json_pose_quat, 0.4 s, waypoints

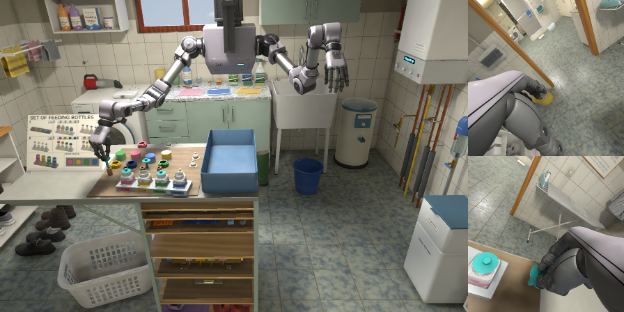R 598 -583 167, 1 -1 -100, 95 -32 1, 6, tips 15 34 125, 21 54 126, 5 56 125, -12 43 56, -28 40 51. L 593 425 471, 0 0 -100, -100 0 0, 96, tips 15 12 123, 26 -105 124, 5 -106 125, -16 -106 122, -40 -102 103. Base. Camera 1923 54 851, -88 -2 -47, -1 100 -3
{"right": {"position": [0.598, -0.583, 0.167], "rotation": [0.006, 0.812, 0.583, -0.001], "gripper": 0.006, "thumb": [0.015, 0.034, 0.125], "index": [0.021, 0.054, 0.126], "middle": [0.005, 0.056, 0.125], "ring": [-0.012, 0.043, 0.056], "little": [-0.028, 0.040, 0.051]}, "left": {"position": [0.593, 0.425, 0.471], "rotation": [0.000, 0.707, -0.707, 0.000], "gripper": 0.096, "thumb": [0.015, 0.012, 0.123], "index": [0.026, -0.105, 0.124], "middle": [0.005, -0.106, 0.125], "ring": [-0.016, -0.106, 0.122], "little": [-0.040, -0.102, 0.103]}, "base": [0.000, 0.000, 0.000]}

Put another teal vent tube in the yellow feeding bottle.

{"right": {"position": [0.630, -0.428, 0.195], "rotation": [0.002, 0.774, 0.634, -0.003], "gripper": 0.000, "thumb": [0.016, 0.047, 0.121], "index": [0.020, 0.048, 0.124], "middle": [0.005, 0.050, 0.123], "little": [-0.027, 0.039, 0.051]}}
